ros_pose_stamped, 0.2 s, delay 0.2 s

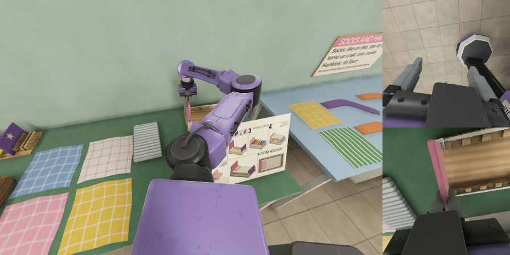R 121 -738 162, 0 0 -100, -97 -25 0, 12. L 270 471 352, 0 0 -100, 0 -100 0, 94. Base. Head -86 48. Camera 55 -78 688, 5 -67 -74, -100 -7 0
right_pose: {position: {x: 0.1212, y: -0.7376, z: 0.1623}, orientation: {x: 0.792, y: -0.610, z: -0.001, w: 0.001}}
right_gripper: {position: 0.0117}
left_pose: {position: {x: 0.2696, y: 0.4712, z: 0.3520}, orientation: {x: 1.000, y: 0.000, z: 0.000, w: 0.000}}
left_gripper: {position: 0.0940}
base: {forward: 0.0000, left: 0.0000, turn_left: 0.000}
head: {pan: -1.501, tilt: 0.838}

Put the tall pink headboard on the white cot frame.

right_pose: {position: {x: 0.1209, y: -0.7379, z: 0.1371}, orientation: {x: 0.792, y: -0.610, z: 0.000, w: 0.001}}
right_gripper: {position: 0.0001}
left_pose: {position: {x: 0.2698, y: 0.4707, z: 0.3522}, orientation: {x: 1.000, y: 0.000, z: 0.000, w: 0.000}}
